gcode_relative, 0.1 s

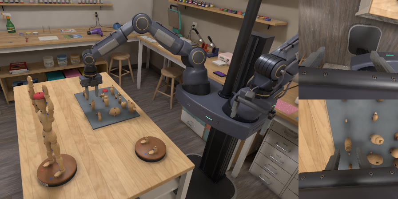R 554 -462 109, 0 0 -100, -100 9 0, 39. L 240 255 266, 0 0 -100, 0 -100 0, 110. Base. Camera 923 499 707, -54 -66 -52, -80 60 7

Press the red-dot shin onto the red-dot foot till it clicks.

T1 G91 G1 X0.6 Y0.1 Z-12.0 A0.0 B0.1 C-0.5 S39.3
